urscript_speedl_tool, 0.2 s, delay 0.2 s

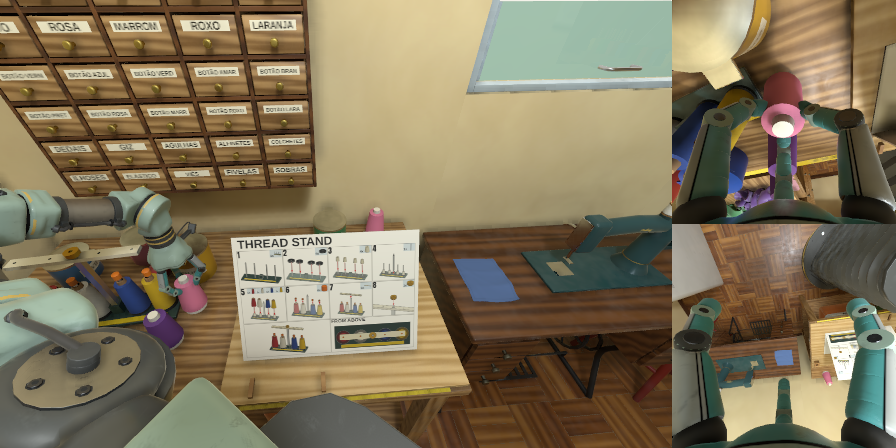R 456 128 -19, 0 100 0, -82 0 57, 142, tips 0 -82 147, 71 41 147, -71 41 147. L -397 591 459, 0 100 -3, 96 1 28, 34, tips 0 24 146, 23 -14 146, -21 -12 146. Base. Camera 1533, 0 65 76, 100 0 0

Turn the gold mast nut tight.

speedl(in_tool([0.003, -0.006, 0.001, 0.00, 0.00, 0.00]), a=5) # right
rq_move(0) # right
set_thumb([0.000, 0.000, 0.000]) # right
set_index([0.000, 0.000, 0.000]) # right
set_middle([0.000, 0.000, 0.000]) # right
speedl(in_tool([-0.002, 0.002, -0.030, 0.00, 0.00, 0.00]), a=5) # left
rq_move(221) # left
set_thumb([0.000, 0.000, 0.000]) # left
set_index([0.000, 0.000, 0.000]) # left
set_middle([0.000, 0.000, 0.000]) # left
set_base([0.000, 0.000, 0.00])
